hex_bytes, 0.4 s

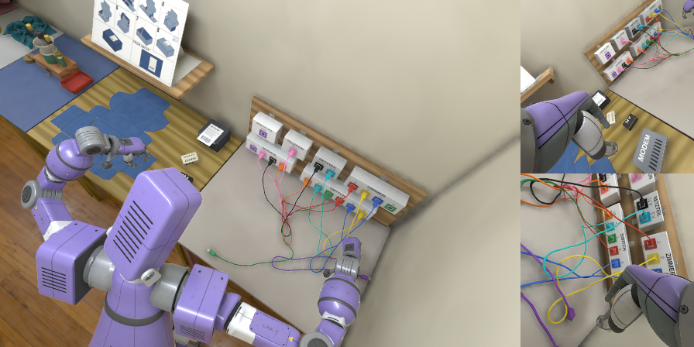R 485 1128 326, 60 80 -1, 1 0 100, 16, tips 15 25 125, 15 69 126, 7 44 74, -10 40 66. L -348 987 604, 1 100 0, -77 1 -63, 15, tips 15 -25 124, 15 -68 125, 6 -43 75, -10 -40 67. Base. Camera 1251, 9 86 50, 99 -10 0

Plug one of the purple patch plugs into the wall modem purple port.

96A7DCA2F800800800D3C800800800800800800800800800800800800800800800800800800D5F800800800800800800800800800800800800800800800
